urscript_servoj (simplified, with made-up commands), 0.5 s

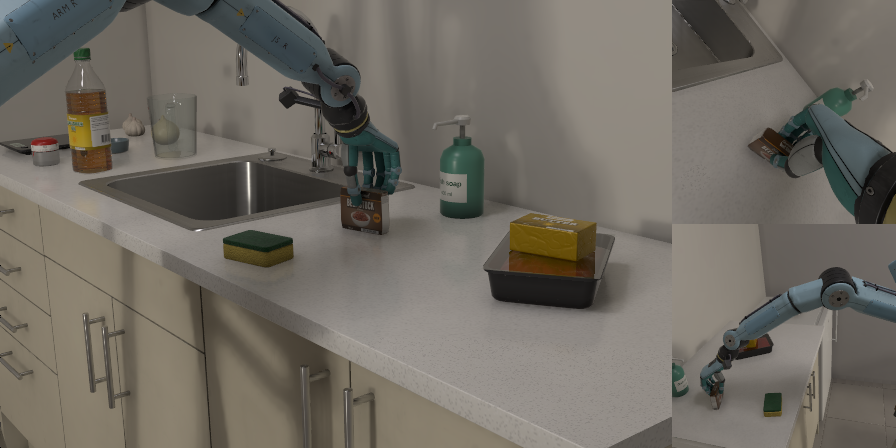R joints -71 60 -18 66 41 23 -32, 582 681 971, 0 0 -100, 42 91 0, 20, tips 16 27 125, 21 62 126, 4 61 126, -13 59 122, -28 58 110. Torso joints 711. Camera 769 -833 1326, -15 96 -26, 99 15 -3
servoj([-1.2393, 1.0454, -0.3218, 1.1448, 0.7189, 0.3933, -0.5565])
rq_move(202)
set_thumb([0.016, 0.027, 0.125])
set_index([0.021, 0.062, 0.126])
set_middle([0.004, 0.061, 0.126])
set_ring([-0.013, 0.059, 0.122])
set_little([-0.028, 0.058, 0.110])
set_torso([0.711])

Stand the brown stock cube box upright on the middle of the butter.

servoj([-1.1334, 0.9255, -0.2887, 1.2019, 0.6922, 0.4610, -0.6379])
rq_move(241)
set_thumb([0.014, 0.035, 0.123])
set_index([0.021, 0.059, 0.125])
set_middle([0.004, 0.059, 0.125])
set_ring([-0.013, 0.057, 0.121])
